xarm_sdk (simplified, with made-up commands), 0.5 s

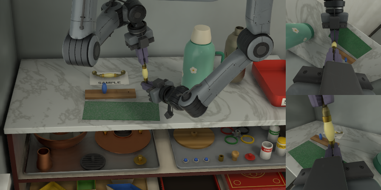R 228 70 109, 79 58 -22, 62 -76 20, 8. L 215 85 227, 12 -18 -98, -45 87 -22, 8. Base. Camera -1371 81 1043, 85 0 -52, 2 -100 3
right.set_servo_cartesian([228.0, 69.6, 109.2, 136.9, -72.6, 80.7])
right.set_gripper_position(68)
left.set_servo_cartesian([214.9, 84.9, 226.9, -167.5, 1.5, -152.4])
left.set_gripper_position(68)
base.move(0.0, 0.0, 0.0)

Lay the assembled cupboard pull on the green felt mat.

right.set_servo_cartesian([228.5, 68.2, 108.9, 137.2, -72.9, 81.0])
right.set_gripper_position(0)
left.set_servo_cartesian([214.0, 85.2, 226.9, -168.2, 1.4, -152.9])
left.set_gripper_position(253)
base.move(0.0, -0.1, 0.0)
